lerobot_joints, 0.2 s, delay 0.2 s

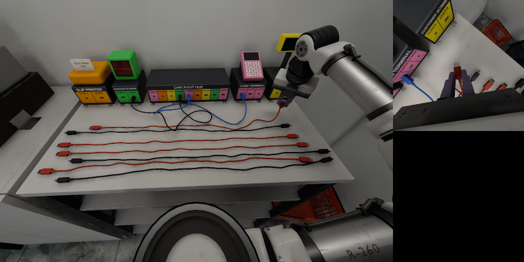R joints 87 104 -75 99 93 -91 49, 693 -324 84, 24 -17 -95, -57 -82 0, 16. Torso joints 624. Base. Head 0 49. Camera 248 0 428, 66 0 -75, 0 -100 0
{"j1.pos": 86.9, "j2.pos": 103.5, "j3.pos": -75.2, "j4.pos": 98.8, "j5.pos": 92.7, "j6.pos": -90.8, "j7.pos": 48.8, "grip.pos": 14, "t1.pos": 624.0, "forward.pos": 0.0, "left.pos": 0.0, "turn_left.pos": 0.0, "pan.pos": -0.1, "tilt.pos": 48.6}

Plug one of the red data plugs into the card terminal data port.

{"j1.pos": 83.8, "j2.pos": 101.0, "j3.pos": -73.6, "j4.pos": 99.0, "j5.pos": 93.6, "j6.pos": -89.9, "j7.pos": 34.5, "grip.pos": 0, "t1.pos": 623.9, "forward.pos": 0.0, "left.pos": 0.0, "turn_left.pos": 0.0, "pan.pos": -0.1, "tilt.pos": 48.5}
